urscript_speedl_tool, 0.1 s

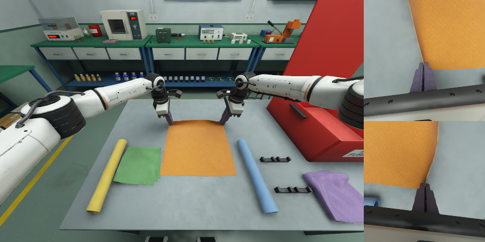R 224 478 470, -9 99 10, 1 -10 99, 2. L -60 478 468, 18 98 10, 2 10 -99, 2. Base. Head 0 45. Camera 1304, 0 71 71, 100 0 0

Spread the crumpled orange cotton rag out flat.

speedl(in_tool([0.000, -0.029, -0.047, 0.00, 0.00, 0.00]), a=5) # right
rq_move(255) # right
speedl(in_tool([0.008, 0.025, -0.041, 0.00, 0.00, 0.00]), a=5) # left
rq_move(249) # left
set_base([0.000, 0.000, 0.00])
set_head([0.00, 0.00])
